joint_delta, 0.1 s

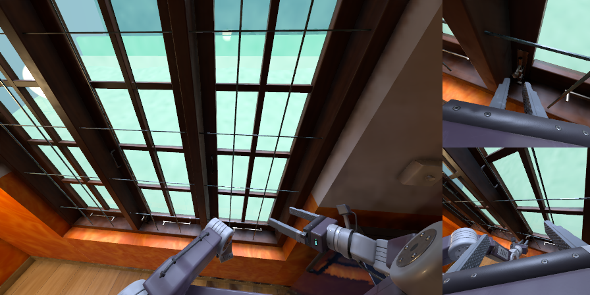R joints 52 2 146 68 70 50, 351 -189 1193, 62 62 -48, 59 -77 -24, 110. L joints -32 102 74 56 -46 163, 516 87 710, 69 27 -67, 21 -96 -17, 27. Torso joints 762. Camera 33 6 1694, 83 8 -56, 9 -100 0

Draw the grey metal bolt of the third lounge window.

L540527444459516473500
